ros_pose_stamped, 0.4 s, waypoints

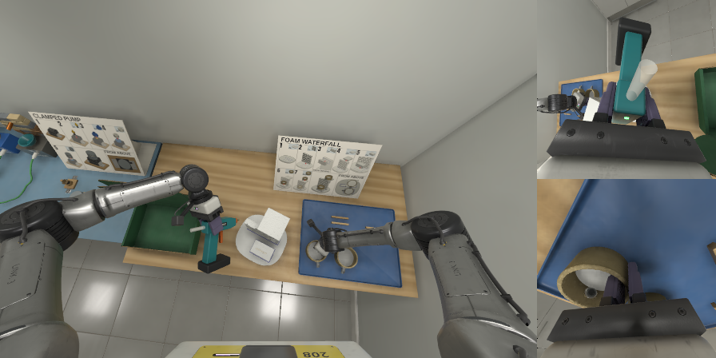R 275 -237 28, 0 0 -100, 75 -66 0, 10. L 306 176 322, -72 -23 -65, 24 80 -55, 32. Base. Head 0 69. Camera 216 0 982, 36 0 -93, 0 -100 0
right_pose: {position: {x: 0.2747, y: -0.2374, z: 0.0277}, orientation: {x: 0.912, y: 0.409, z: 0.001, w: 0.000}}
right_gripper: {position: 0.0100}
left_pose: {position: {x: 0.3065, y: 0.1758, z: 0.3224}, orientation: {x: -0.229, y: -0.879, z: 0.223, w: 0.354}}
left_gripper: {position: 0.0318}
base: {forward: 0.0000, left: 0.0000, turn_left: 0.000}
head: {pan: -0.001, tilt: 1.201}

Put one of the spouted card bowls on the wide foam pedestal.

right_pose: {position: {x: 0.2631, y: -0.2289, z: 0.0685}, orientation: {x: 0.933, y: 0.359, z: -0.003, w: -0.001}}
right_gripper: {position: 0.0075}
left_pose: {position: {x: 0.3067, y: 0.1759, z: 0.3232}, orientation: {x: -0.228, y: -0.878, z: 0.224, w: 0.357}}
left_gripper: {position: 0.0003}
base: {forward: -0.0001, left: -0.0001, turn_left: 0.000}
